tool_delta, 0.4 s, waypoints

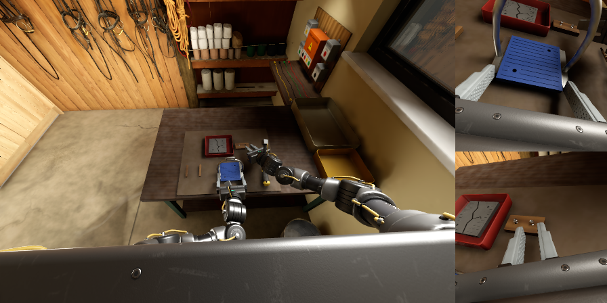R 122 718 520, -37 46 81, 91 1 41, 21. L 16 738 334, -6 47 88, 100 0 6, 110. Base. Head -2 55. Camera 773, 0 82 57, 100 0 0

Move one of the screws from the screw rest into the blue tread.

R500500500 L540500479 B500500500
